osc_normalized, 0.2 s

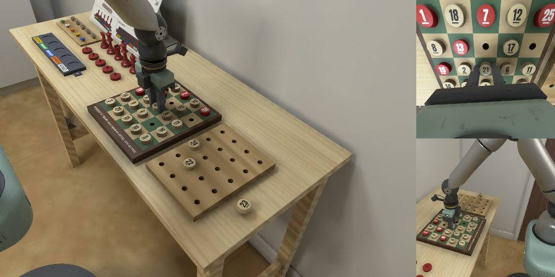R 525 72 34, 0 0 -100, 9 -100 0, 27. Camera 159 -577 588, 48 56 -68, 78 -63 4

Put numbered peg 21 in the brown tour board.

[0.000, 0.000, 0.000, -0.001, 0.000, -0.014, 0.33]
